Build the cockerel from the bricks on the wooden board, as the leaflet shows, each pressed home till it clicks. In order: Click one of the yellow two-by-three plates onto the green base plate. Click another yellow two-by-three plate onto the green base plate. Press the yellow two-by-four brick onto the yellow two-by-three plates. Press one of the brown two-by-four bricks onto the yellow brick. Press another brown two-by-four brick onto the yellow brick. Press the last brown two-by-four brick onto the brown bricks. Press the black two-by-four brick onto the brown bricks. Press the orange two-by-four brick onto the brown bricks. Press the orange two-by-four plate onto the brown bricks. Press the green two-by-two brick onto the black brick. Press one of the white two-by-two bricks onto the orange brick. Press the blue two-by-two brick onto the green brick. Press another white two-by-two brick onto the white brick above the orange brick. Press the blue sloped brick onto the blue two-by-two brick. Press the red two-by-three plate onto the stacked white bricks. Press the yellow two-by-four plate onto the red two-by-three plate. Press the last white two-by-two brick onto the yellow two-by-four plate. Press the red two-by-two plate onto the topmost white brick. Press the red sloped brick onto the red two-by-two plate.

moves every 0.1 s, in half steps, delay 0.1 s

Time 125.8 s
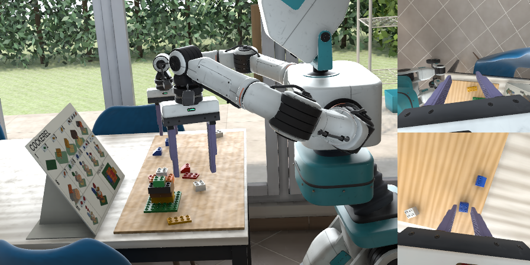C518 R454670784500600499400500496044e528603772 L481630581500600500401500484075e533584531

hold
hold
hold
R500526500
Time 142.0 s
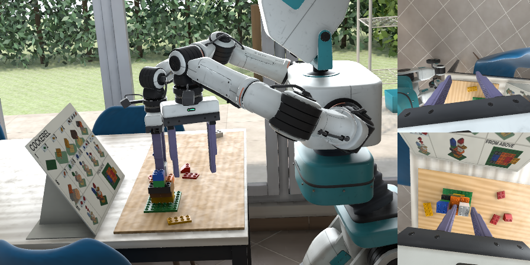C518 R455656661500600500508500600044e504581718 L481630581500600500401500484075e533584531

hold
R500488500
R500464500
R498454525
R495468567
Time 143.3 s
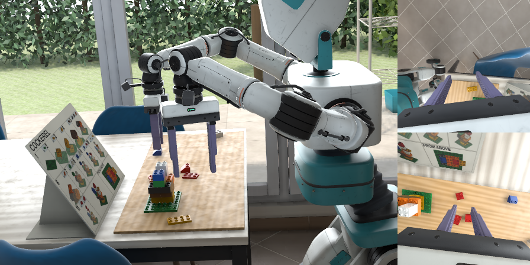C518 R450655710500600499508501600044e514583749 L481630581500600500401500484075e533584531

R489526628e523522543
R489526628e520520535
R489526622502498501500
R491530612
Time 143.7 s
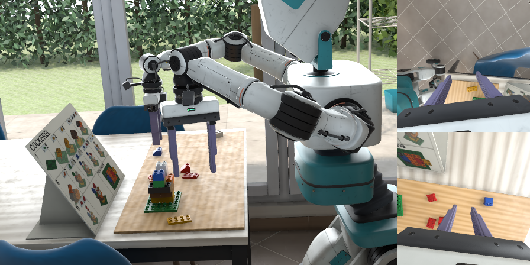C518 R447662742500600500508500600044e520590761 L481630581500600500401500484075e533584531

R494536591
R493538562
R495532533
R498518510
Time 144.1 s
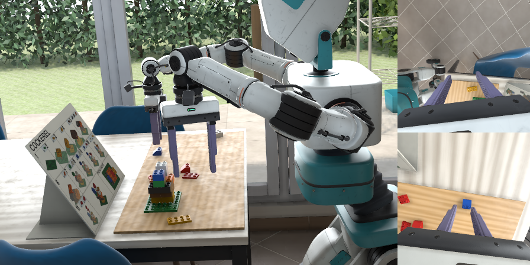C518 R445669759500600500507500600044e520595763 L481630581500600500401500484075e533584531

R499506502
R500502500
hold
hold
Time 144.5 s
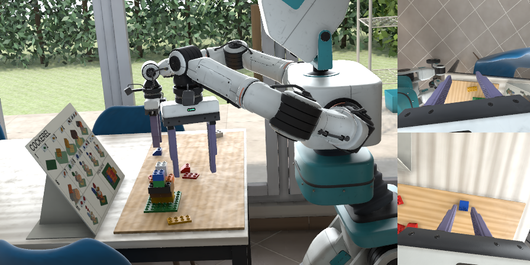C518 R445671760500600500507500600044e520596764 L481630581500600500401500484075e533584531

hold
R500514500500500500495
R500528500
R500534500
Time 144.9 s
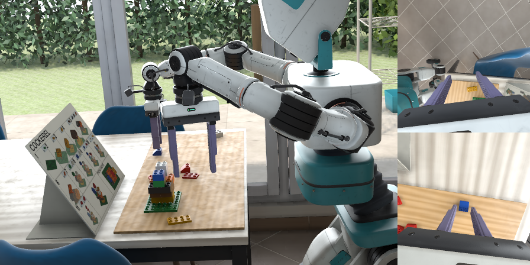C518 R445674760500600500507500600041e519597764 L481630581500600500401500484075e533584531

R500530500
R500520500
R500508500
R500502500
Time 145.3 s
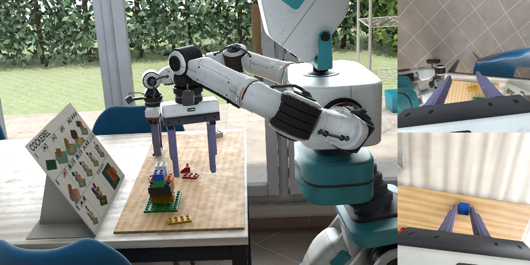C518 R445679760500600500507500600039e519599764 L481630581500600500401500484075e533584531

hold
hold
R500500500500500500461
hold
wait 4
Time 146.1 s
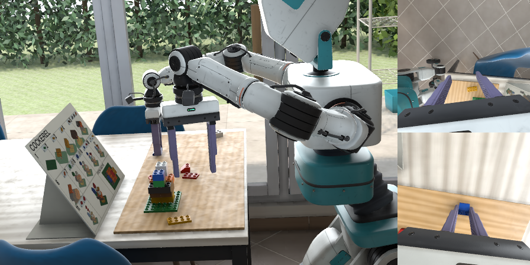C518 R445679760500600500507500600031e519599764 L481630581500600500401500484075e533584531

R501490498
R500470496500502500500
R501456477500510500500
R503452442498520499500
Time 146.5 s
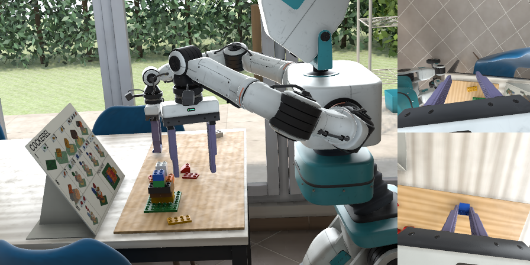C518 R445673758500600500510500599031e520596764 L481630581500600500401500484075e533584531

R505454413500532500500e494464482
R506458389501542498500e489456469
R508462375499548497500
R507464372498550499500
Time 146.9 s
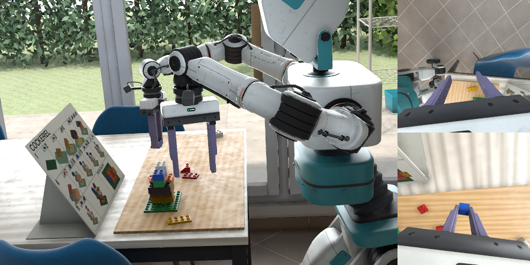C518 R446664735500600500539500592031e517588758 L481630581500600500401500484075e533584531

R509466373500548500500
R509464373498548499500
R507464372498550499500
R506466374500550500500e477468427
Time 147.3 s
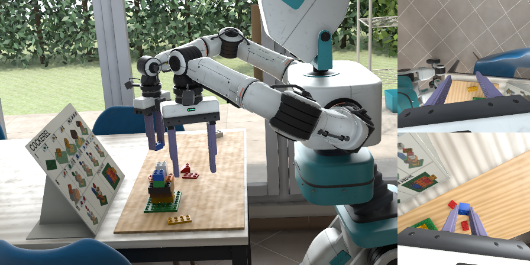C518 R448657710500600500567500574031e514583749 L481630581500600500401500484075e533584531

R508468375500548500500e480468420
R507466372497548501500e482472416
R507470372497550501500
R507472372500550500500
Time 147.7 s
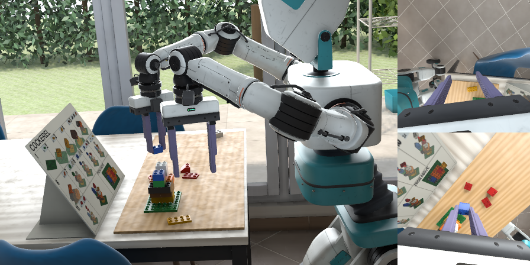C518 R450649682500600500590500544031e509576731 L481630581500600500401500484075e533584531

R507478372500548500500
R506484379499546502500
R507494392497542501500
R506502409498534499500
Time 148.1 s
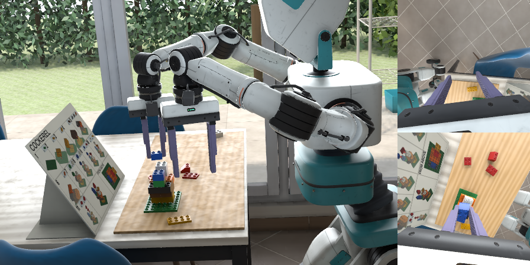C518 R453645651500600500600500505031e507575703 L481630581500600500401500484075e533584531

R503512436500524500500
R501522463499514502500
R500522485499506502500
R499512497
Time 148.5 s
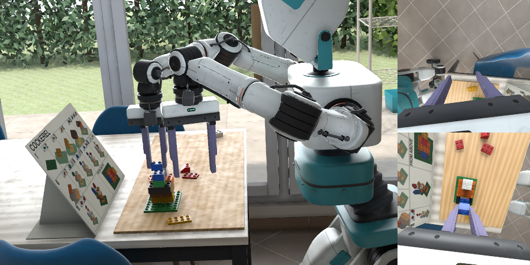C518 R454649642500600500600500493031e507579695 L481630581500600500401500484075e533584531

R500504500
hold
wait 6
R499502506
R501502513498502499500
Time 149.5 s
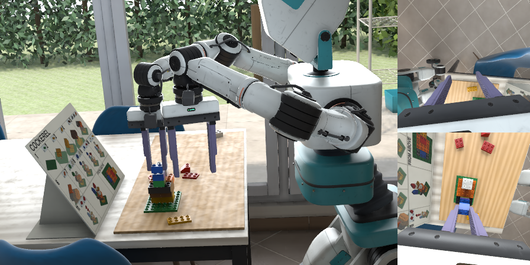C518 R454649642500600500600500493031e506579695 L481630581500600500401500484075e533584531

R501502513
R499502506500500500500
R499504502
hold
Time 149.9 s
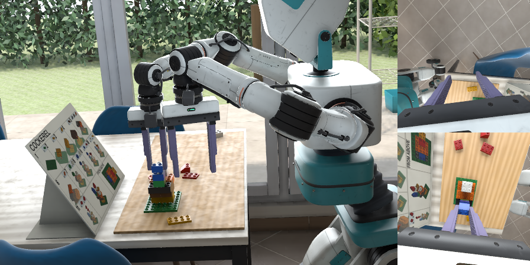C518 R453650644500600500600500492031e506578698 L481630581500600500401500484075e533584531

R500504500
R500504500
R502506501
R502508501
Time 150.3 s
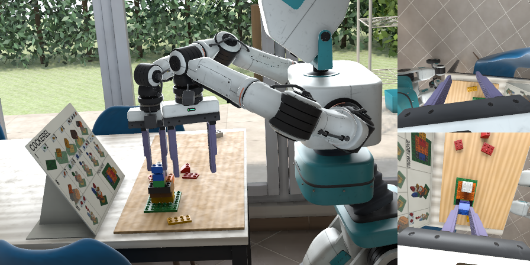C518 R453650644500600500600500492031e506578698 L481630581500600500401500484075e533584531

R502512501
R501514503501500498500
R503518503
R503522503
R503524503
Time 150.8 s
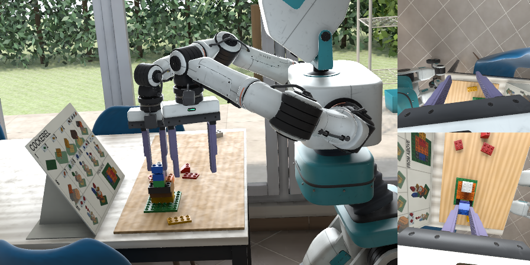C518 R453650644500600500600500492031e506578698 L481630581500600500401500484075e533584531

R503528503
hold
hold
R501520503
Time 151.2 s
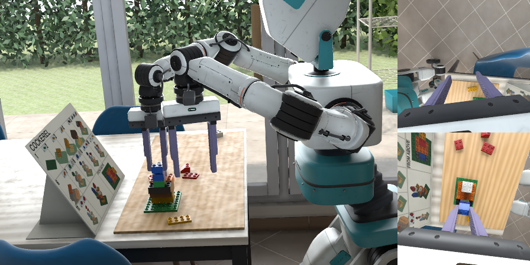C518 R453650644499600499600501492031e506578698 L481630581500600500401500484075e533584531

R502514501
R502512501
hold
hold
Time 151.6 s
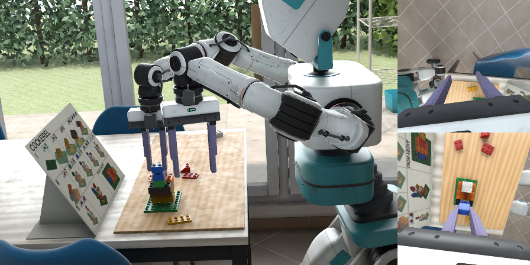C518 R453650644500600500600500492031e506579698 L481630581500600500401500484075e533584531

R502506501
R502500501501498498500
hold
R501502498
R500504500
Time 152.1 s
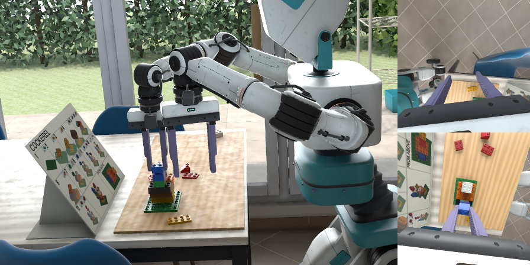C518 R454650644500600500600500493031e506579697 L481630581500600500401500484075e533584531

R500506500
R501508503
R501512503
R501516503
R501518503503500499500
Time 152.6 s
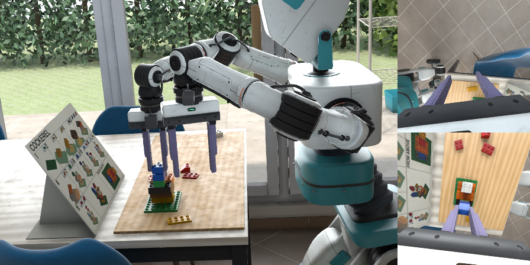C518 R454650644500600500600500493031e506578698 L481630581500600500401500484075e533584531

R500518504
R502520505
hold
R502518505
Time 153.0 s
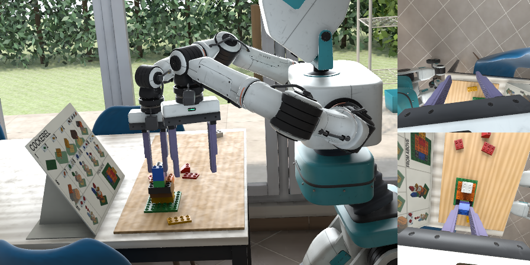C518 R454651644499600500600501493031e506579698 L481630581500600500401500484075e533584531

R501512503
R500506500501500498500
R500504500
hold
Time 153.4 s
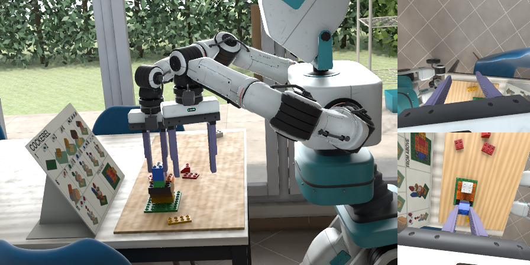C518 R454651644500600500600500493031e506579698 L481630581500600500401500484075e533584531

hold
R500504500501500498513
hold
hold
hold
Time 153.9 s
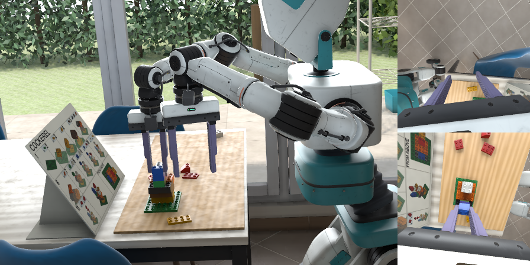C518 R454651644500600500600500493031e506579697 L481630581500600500401500484075e533584531

hold
hold
R500486500
R500462500
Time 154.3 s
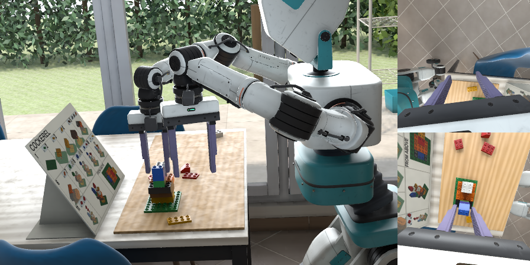C518 R454651644501600501600499493044e506579697 L481630581500600500401500484075e533584531

R504452511499484502500
R513460532499454502500
R517478551498428499500
R520498559501414498500e506484572
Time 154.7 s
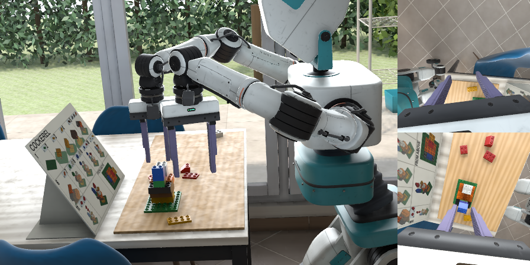C518 R455643647500600500600500509044e507575701 L481630581500600500401500484075e533584531

R523512562500408500500e505490574
R525516563500406500500
R525518563501406498500
R523520562501406498500
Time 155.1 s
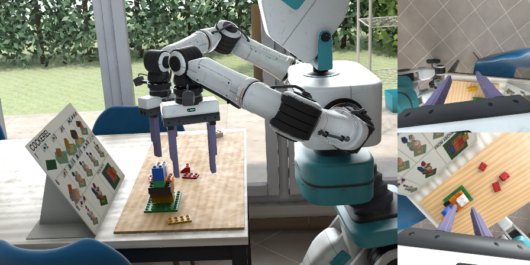C518 R460644661499600500570501571044e508573719 L481630581500600500401500484075e533584531

R523524562501406498500
R523528562500406500500
R523532562500406500500
R525536563501406498500e514526563
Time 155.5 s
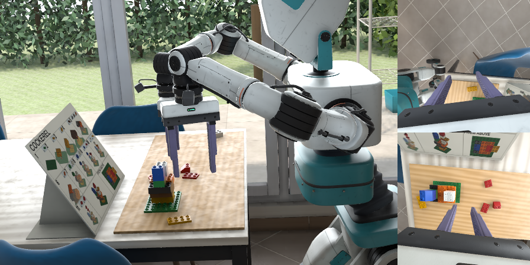C518 R465650675500600500505500600044e510577735 L481630581500600500401500484075e533584531

R523538562501406498500e518526560
R523540562501406498500
R522542560500410500500
R521544557500416500500
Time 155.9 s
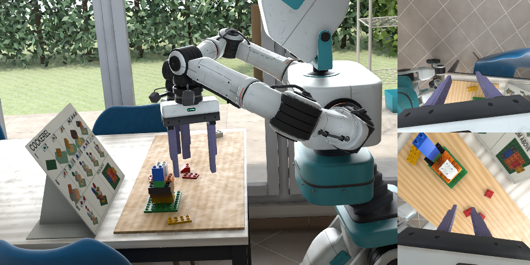C518 R470658689500600500438500578044e514584750 L481630581500600500401500484075e533584531

R517544546500430500500
R513546532501452498500
R508538517503474499500
R502522505502490501500
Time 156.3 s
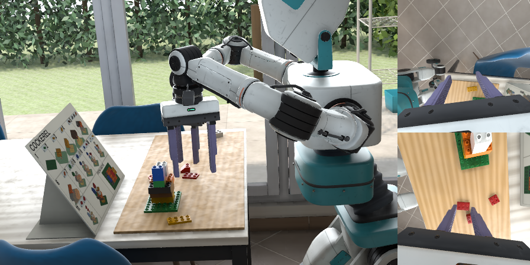C518 R474668699500600499407500536044e518592760 L481630581500600500401500484075e533584531

R499508502500498500500
hold
R500500500
hold
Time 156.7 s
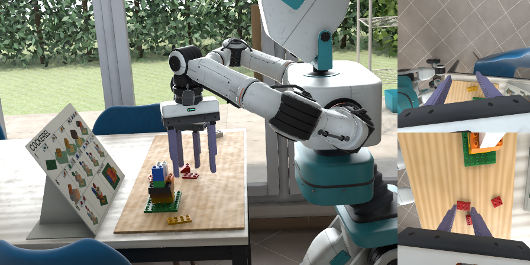C518 R474671700500600500405500532044e518593760 L481630581500600500401500484075e533584531

hold
R500500500500500500516
hold
hold
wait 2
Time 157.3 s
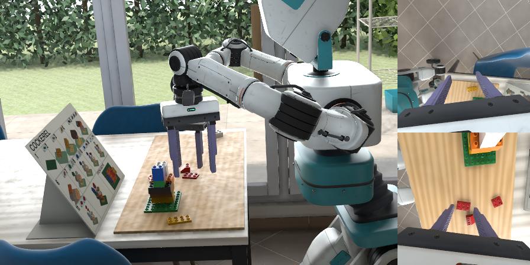C518 R474671700500600500405500532060e517593760 L481630581500600500401500484075e533584531

hold
R500508500
R502522501e498502499
R502534501e496506498
R501536498
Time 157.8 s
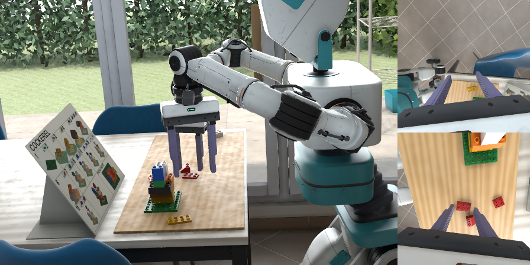C518 R474675700500600500405500532060e517594760 L481630581500600500401500484075e533584531

R502530501
R500514500
R500504500
hold
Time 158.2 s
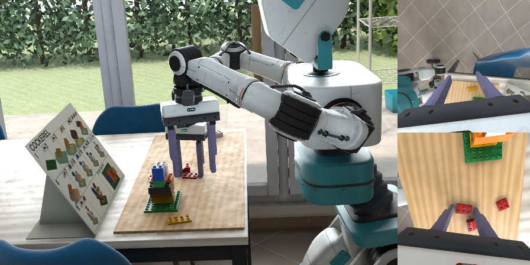C518 R474679700500600500405500532060e516596760 L481630581500600500401500484075e533584531

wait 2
R500500500500500500460
R500500500500500500460
R500500500500500500460
hold
R500500500500500500460
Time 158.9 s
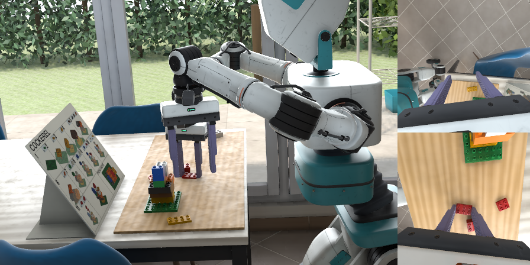C518 R474679700500600500405500532047e516596760 L481630581500600500401500484075e533584531

R500500500500500500490
R500492500500500500490
R500476500500500500490
R500452500
R499430497500502500500
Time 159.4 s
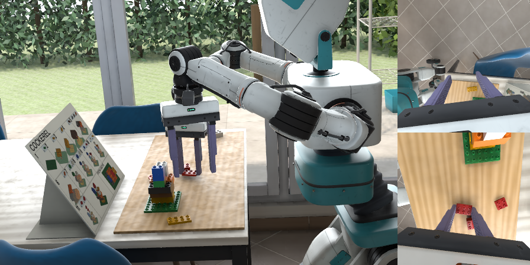C518 R474676700500600500405500532047e517595760 L481630581500600500401500484075e533584531

R493420482500518500500
R480420455500546500500e482454455
R469424435501568498500e470450433
R465432424501576498500e469454421
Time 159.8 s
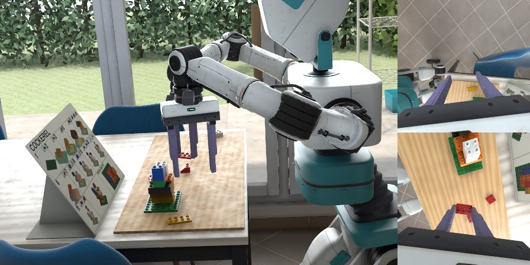C518 R470656691501600500420500560047e514584752 L481630581500600500401500484075e533584531

R464440421500580500500
R464448421501582503500
R464456421501580503500
R466468427499576502500
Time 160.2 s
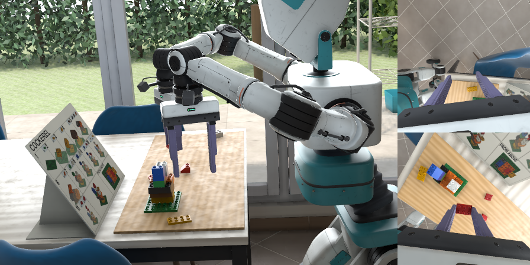C518 R463645676501600501463500593047e510578737 L481630581500600500401500484075e533584531

R470492437499564502500
R478520456499546502500
R487534475499526502500
R495534491499510502500
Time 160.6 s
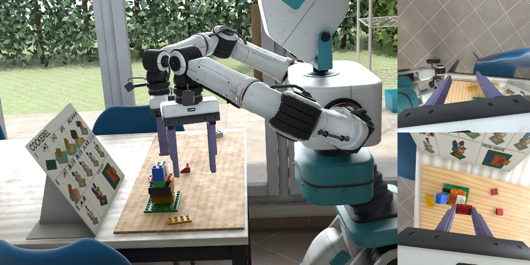C518 R458646663500600500506500600047e506578721 L481630581500600500401500484075e533584531

R501524498
R500512500
hold
hold
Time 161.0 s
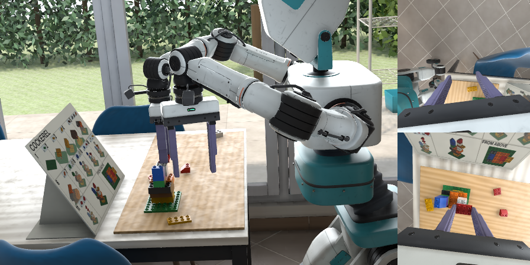C518 R458650663500600500507500600047e505579721 L481630581500600500401500484075e533584531

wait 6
R493502501
R485502500501500498500
R487504499
R494502499
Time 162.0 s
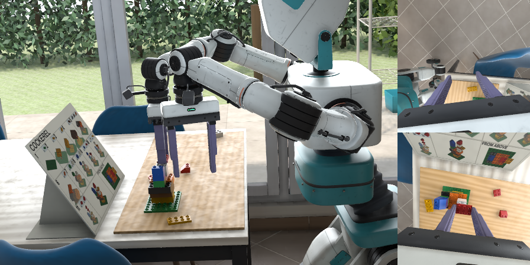C518 R456650663500600500507500600047e505580720 L481630581500600500401500484075e533584531

R497502501
hold
R500504500
hold
